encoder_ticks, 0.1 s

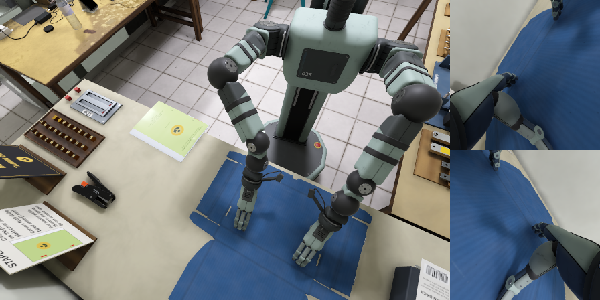R joints 107 16 50 85 42 21 -22, 626 -108 803, 10 -1 -99, 99 0 10, 81, tips 12 -32 89, 18 110 90, 3 111 91, -11 111 88. L joints 114 1 13 74 -1 0 -19, 665 97 802, 9 -3 -100, -94 34 -10, 81, tips 12 32 88, 17 -110 90, 3 -111 91, -10 -111 88. Torso joints 640. Base. Camera 821 -71 1606, -44 -21 -87, -33 94 -6
3271,2232,2616,3016,2522,2285,1800,81,12,-32,89,18,110,90,3,111,91,-11,111,88,3347,2054,2198,2888,2042,2049,1826,81,12,32,88,17,-110,90,3,-111,91,-10,-111,88,640,0,0,2048

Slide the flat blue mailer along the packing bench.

3259,2229,2610,3011,2511,2296,1797,80,13,-31,89,18,110,90,3,110,91,-11,111,88,3333,2054,2196,2884,2038,2063,1824,81,13,31,89,17,-110,90,3,-111,91,-10,-111,88,639,0,0,2048
